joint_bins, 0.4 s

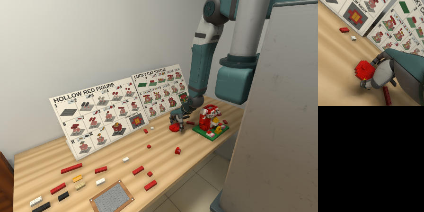R joints -82 81 95 -33 -1, 121 511 15, 1 0 -100, 13 99 0, 37, tips 15 11 124, 15 82 125, 6 44 69. Torso joints 925. Base. Camera -429 40 533, 59 66 -47, 74 -68 -3

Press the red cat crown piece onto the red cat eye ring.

123 129 130 118 64 59 128 128 128 128 128 128 128 128 128 128 128 128 128
